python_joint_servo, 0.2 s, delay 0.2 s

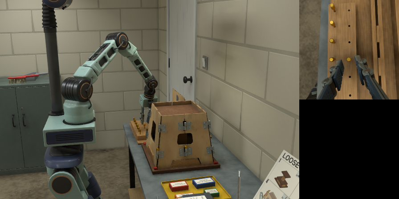R joints -49 53 -9 89 44 37 -96, 407 468 101, -9 33 -94, 97 26 0, 30. Torso joints 407. Base. Camera 115 -1492 742, 16 96 -25, 99 -17 -2
arm.servo_j([-0.859, 0.919, -0.155, 1.554, 0.763, 0.641, -1.675])
arm.gripper.move(0.030)
torso.move(0.407)
base.move(0.000, 0.000, 0.000)

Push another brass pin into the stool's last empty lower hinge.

arm.servo_j([-0.831, 0.964, -0.120, 1.544, 0.780, 0.602, -1.709])
arm.gripper.move(0.000)
